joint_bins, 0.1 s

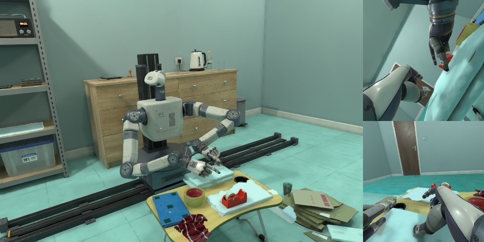R joints 28 20 -36 104 25 -42 56, 607 17 345, 25 74 -63, 94 -4 34, 51, tips 12 3 124, 21 93 125, 6 45 63, -10 43 56, -22 42 51. L joints 83 32 -123 123 -23 -97 91, 550 101 350, 80 23 -56, -60 35 -71, 11, tips 13 -43 123, 11 -92 127, 6 -45 62, -10 -43 56, -22 -42 51. Torso joints 87. Base. Camera 1568 -718 978, -83 48 -27, 51 86 -5

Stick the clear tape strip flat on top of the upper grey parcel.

128 128 128 128 128 128 128 163 127 128 128 128 128 128 128 128 128 128 128 128 128 128 128 128 128 128 128 128 128 128 30 128 128 128 128 128 128 128 128 128 128 128 128 128 128 128 128 128 128 128
